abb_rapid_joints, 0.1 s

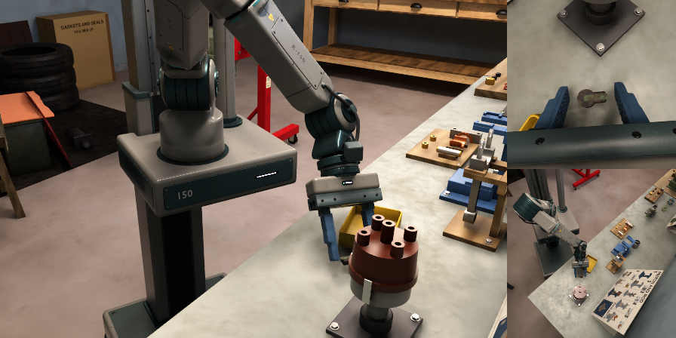R joints 29 41 54 130 -111 49 -55, 549 72 36, 58 -17 -80, -27 -96 0, 55. Torso joints 472. Camera 1053 -388 490, -79 44 -42, 48 88 0
MoveAbsJ [28.6,41.0,54.4,130.4,-110.7,49.5,-55.4], vmax, fine, tool0;
g_MoveTo 55.3;
Set_torso [472.1];

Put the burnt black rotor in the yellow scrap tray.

MoveAbsJ [27.9,42.2,53.7,130.6,-112.3,50.1,-54.1], vmax, fine, tool0;
